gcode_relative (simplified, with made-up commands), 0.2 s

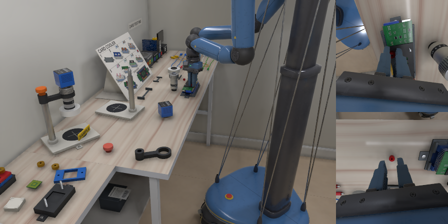R 502 67 52, 0 -1 -100, -77 63 0, 24. L 343 222 62, 0 0 -100, 95 31 0, 12. Base. Camera -806 1163 646, 74 -50 -45, -57 -82 -2

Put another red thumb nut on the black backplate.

T2 G91 G1 X0.0 Y0.0 Z0.0 A0.0 B0.0 C-24.0 S0.0
